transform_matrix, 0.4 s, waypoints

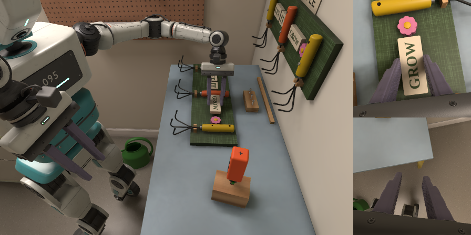R 376 -136 1134, 33 11 -94, 5 -99 -10, 40. L 500 410 915, 14 -40 -90, -93 -36 1, 42. Base. Camera 676 -282 1545, -33 62 -71, 90 43 -5
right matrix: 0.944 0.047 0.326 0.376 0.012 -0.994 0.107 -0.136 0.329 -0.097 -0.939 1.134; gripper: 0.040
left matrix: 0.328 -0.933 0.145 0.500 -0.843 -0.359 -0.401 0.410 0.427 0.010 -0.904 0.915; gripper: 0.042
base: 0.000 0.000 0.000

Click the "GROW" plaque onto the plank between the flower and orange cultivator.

right matrix: 0.945 0.047 0.323 0.376 0.012 -0.994 0.110 -0.136 0.326 -0.100 -0.940 1.134
left matrix: 0.330 -0.933 0.145 0.500 -0.843 -0.360 -0.399 0.410 0.425 0.010 -0.905 0.911; gripper: 0.032
